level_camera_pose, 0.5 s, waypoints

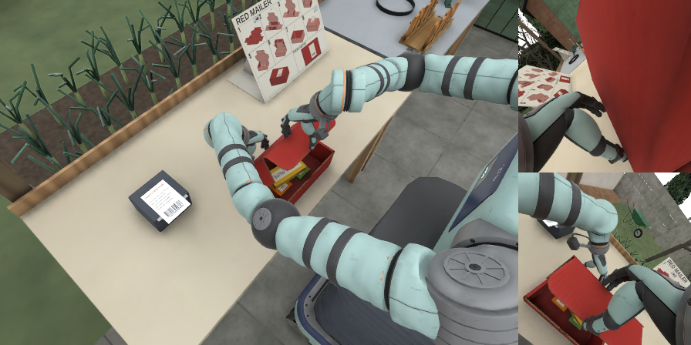R 112 593 478, 11 99 -10, -74 15 66, 60, tips 13 3 104, 18 76 105, 3 76 105. L 13 752 543, 8 99 -7, -61 0 -79, 67, tips 12 0 105, 17 -80 105, 3 -80 105. Base. Camera 829, 2 84 54, 100 -3 0
R528648369511599490426515566060t500500500i500500500m500500500 L503688386508599493439500421067t500500500i500500500m500500500 B500500500

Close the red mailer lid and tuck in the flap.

R523649374513598488426517565060i501500501 L503688386508599493439500421068t501500499
